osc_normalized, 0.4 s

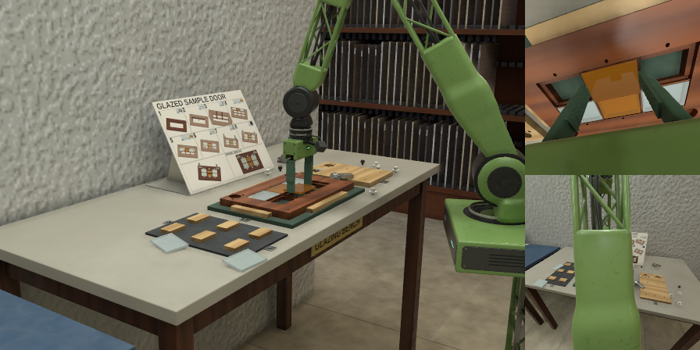R 590 -42 36, 0 0 -100, 39 92 0, 82. Base. Camera 364 1616 497, 19 -95 -25, -98 -20 0

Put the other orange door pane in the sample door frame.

[0.005, -0.004, -0.022, 0.000, 0.000, 0.000, -0.46, 0.000, 0.000, 0.000]
